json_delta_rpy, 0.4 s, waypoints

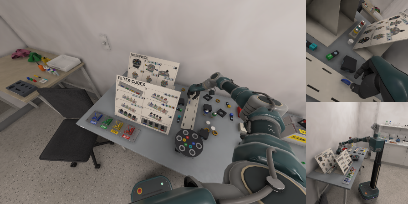R 576 -441 66, -1 0 -100, 60 80 -1, 5, tips 15 33 124, 16 61 126, 7 44 74, -10 40 66, -21 40 59. Base. Head -14 51. Camera 128 -25 678, 61 -15 -78, -24 -97 0

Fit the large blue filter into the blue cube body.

{"arm": {"position": {"x": -1.7, "y": 1.1, "z": -30.3}, "thumb": {"thumb_x": 0.1, "thumb_y": 0.5, "thumb_z": 0.0}, "index": {"index_x": 0.4, "index_y": 0.6, "index_z": 0.0}, "middle": {"middle_x": -0.1, "middle_y": 0.0, "middle_z": -0.4}, "ring": {"ring_x": -0.1, "ring_y": -0.1, "ring_z": -0.1}, "little": {"little_x": 0.3, "little_y": 0.0, "little_z": 0.1}}}
